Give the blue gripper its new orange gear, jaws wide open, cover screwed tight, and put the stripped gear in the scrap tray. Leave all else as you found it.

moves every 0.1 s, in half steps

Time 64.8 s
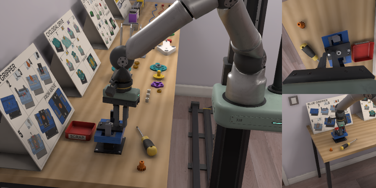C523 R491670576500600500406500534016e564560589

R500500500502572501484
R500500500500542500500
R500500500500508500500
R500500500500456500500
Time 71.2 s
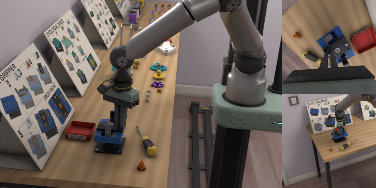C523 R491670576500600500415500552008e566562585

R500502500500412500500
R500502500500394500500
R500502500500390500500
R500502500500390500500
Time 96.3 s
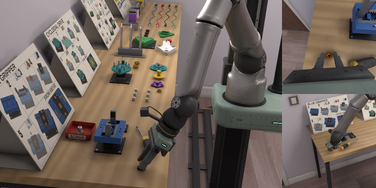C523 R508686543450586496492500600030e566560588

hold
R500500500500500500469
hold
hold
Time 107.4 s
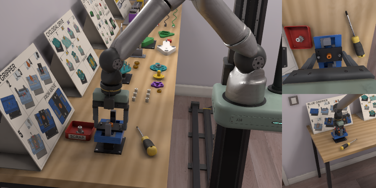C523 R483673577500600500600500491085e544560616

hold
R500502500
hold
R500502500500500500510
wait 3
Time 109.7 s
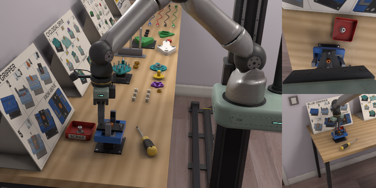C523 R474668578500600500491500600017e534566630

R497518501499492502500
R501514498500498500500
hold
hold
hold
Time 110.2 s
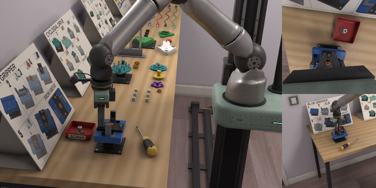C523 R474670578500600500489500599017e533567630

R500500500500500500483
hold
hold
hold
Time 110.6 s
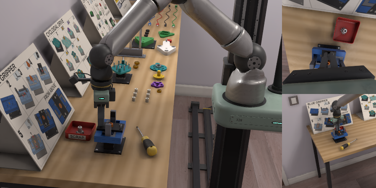C523 R474670578500600500489500599008e533567630

R500500500500526500500
R500500500500570500500
R500500500500600500500
R500500500500608500500
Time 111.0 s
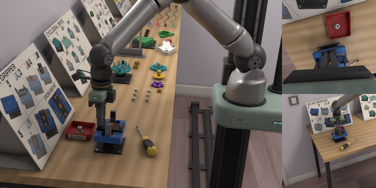C523 R474670578500600500524500597008e535566627

R500500500500608500500
R500500500500608500500
R500500500500610500500e512494475
R500500500500610500500
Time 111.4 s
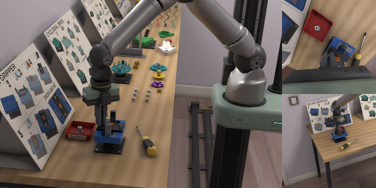C523 R474670578500600500588500548008e539564620

R500500500501610498500
R500500500501610498500
R500500500502608501500
R500500500502608501500
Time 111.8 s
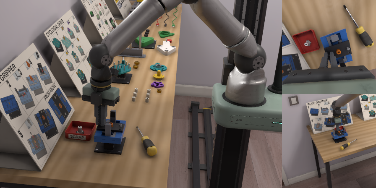C523 R474670578500600500590500457008e542563613

R500500500500610500500
R500500500500610500500
R502500501500610500500
R502500501500608500500
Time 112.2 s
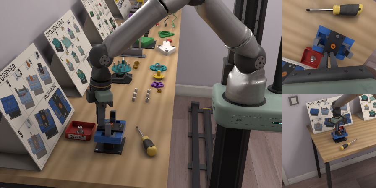C523 R474670578500600500528500404008e545563606

R502500501500608500500
R502500501500610500500
R502500501500608500500
R500500500500608500500
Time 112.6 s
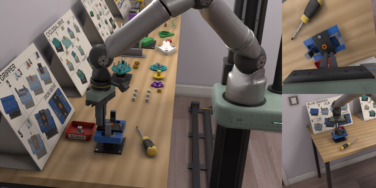C523 R474670578500600500448500415008e548564599

R501500498500610500500e509508476
R501500498500610500500
R501500498500610500500
R500500500500608500500
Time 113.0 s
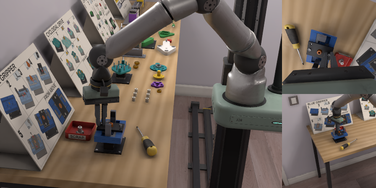C523 R474670578500600500402500482008e551566593

R500500500500608500500
R500500500500610500500
R501500498500584500500
R500500500500540500500
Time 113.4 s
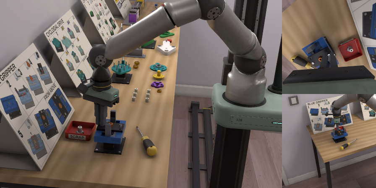C523 R474670578500600500416500554008e554569587

hold
hold
R500500500500484500510
R500500500500464500508
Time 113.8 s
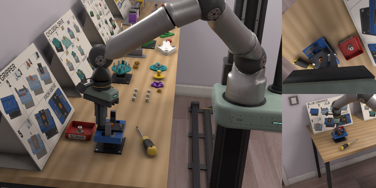C523 R474670578500600500416500554016e554569587

R500500500500432500500
R500500500500404500500
R500500500500392500500
R500500500500390500500
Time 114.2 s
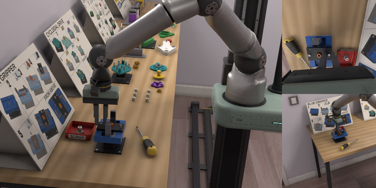C523 R474670578500600500400500492016e552567592

R500500500500390500500
R500500500498392499500
R500498500498392499500
R499500502500390500500
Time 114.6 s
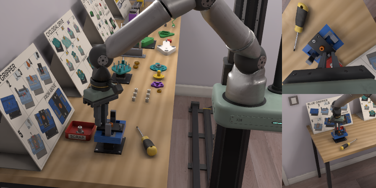C523 R474670578500600500439500421016e549564599

R500502500500390500500
R500500500500392500500
R500498500500392500500
R500500500500390500500
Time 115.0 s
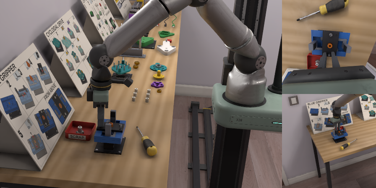C523 R474670578500600500517500402016e546563606

R500500500500390500500
R500500500500390500500
R500500500500392500500
R500500500500392500500
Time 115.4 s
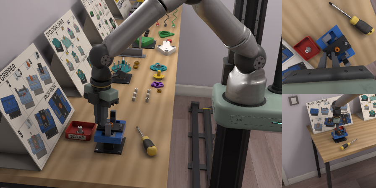C523 R474670578500600500579500439016e543563612

R500500500500390500500e482504536
R500500500500390500500
R500500500500392500500
R501500498500392500500
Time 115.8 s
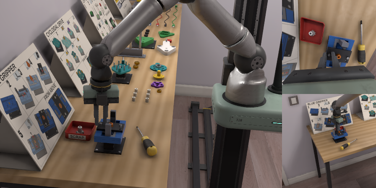C523 R474670578500600500596500528016e539564619

R500500500500390500500
R499500502500390500500
R500500500500392500500
R500500500500394500500
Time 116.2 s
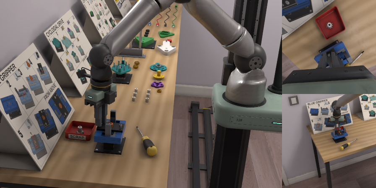C523 R474670578500600500544500590016e536566626

R500500500500408500500
R500500500500426500484
R500500500500458500500
R500500500500492500500
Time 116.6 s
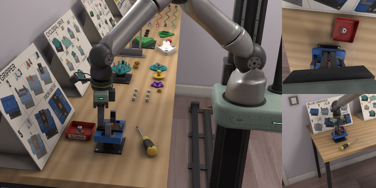C523 R474670578500600500491500600008e533567630

R500500500500544500500
R500500500500588500500
R500500500500606500500e511490476
R500500500500610500500
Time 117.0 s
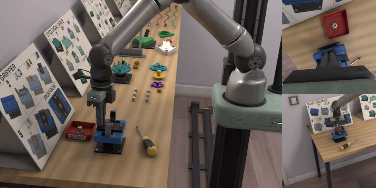C523 R474670578500600500543500590008e535566626

R500500500500610500500
R500500500500610500500
R500502500500608500500
R500502500500608500500
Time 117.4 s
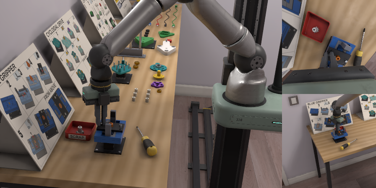C523 R474670578500600500596500528008e539564619

R500502500500610500500
R500502500502610501500
R500502500502610501500
R500502500500608500500
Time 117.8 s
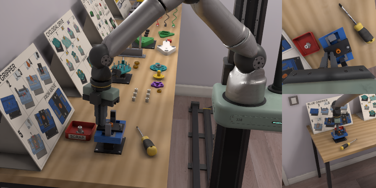C523 R474670578500600500585500447008e542563612

R500502500500608500500
R500502500500610500500
R500502500500610500500
R500502500500610500500
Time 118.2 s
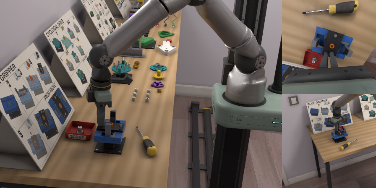C523 R474670578500600500518500402008e546563605

R500502500500608500500e511506476
R500502500500608500500
R500502500500610500500
R500502500500610500500
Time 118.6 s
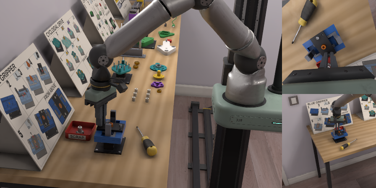C523 R474670578500600500439500421008e549564599

R500502500500608500500
R500502500500608500500
R500502500500610500500
R500502500500610500500
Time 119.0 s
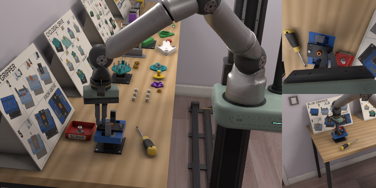C523 R474670578500600500402500481008e552567592

R500502500500608500500
R500502500502600501500
R500502500502562501500
R500502500500522500500
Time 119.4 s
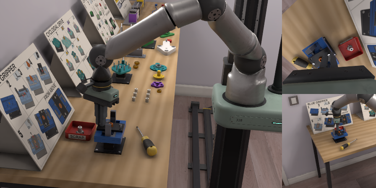C523 R474670578500600500418500557008e554570586

hold
hold
R500502500500484500510
R500502500500464500508
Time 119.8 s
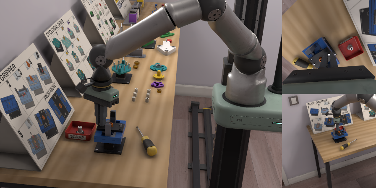C523 R474670578500600500416500554013e554569586

R500500500500432500500
R500498500500404500500
R500500500500392500500
R500500500500390500500
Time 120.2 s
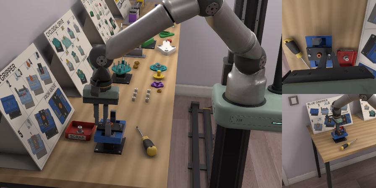C523 R474671578500600500400500493016e552567592

R500498500500390500500
R500500500500392500500
R500500500500392500500
R500500500500390500500
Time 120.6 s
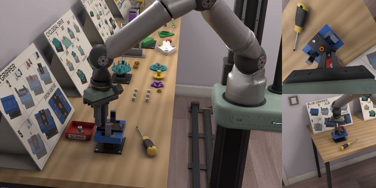C523 R474670578500600500439500421016e549564599

R500500500501390498500
R500500500501392498500e481494538
R500500500500392500500
R500500500498390499500
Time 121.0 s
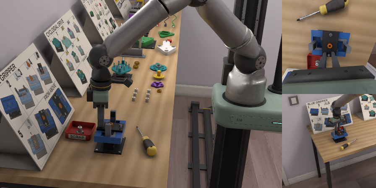C523 R474671578500600500507500400016e545563606

R501500498500390500500
R499500502500392500500
R500500500500392500500
R500500500500390500500
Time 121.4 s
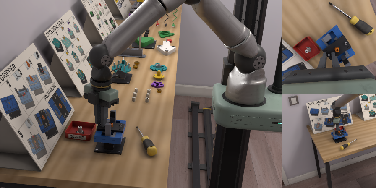C523 R474671578500600500585500447016e542563613

R500500500500390500500
R500500500500392500500
R500500500500392500500
R500500500500392500500
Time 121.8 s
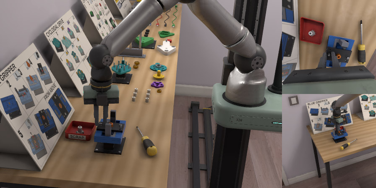C523 R474670577500600500598500517016e539564619

R500500500500390500500
R500500500500390500500
R500500500500390500500
R500502500500394500500
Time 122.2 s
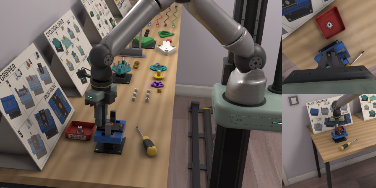C523 R474670578500600500544500590016e536565625

R500500500500408500500
R500500500500428500484e485512527
R500500500500458500500
R499500502500492500500
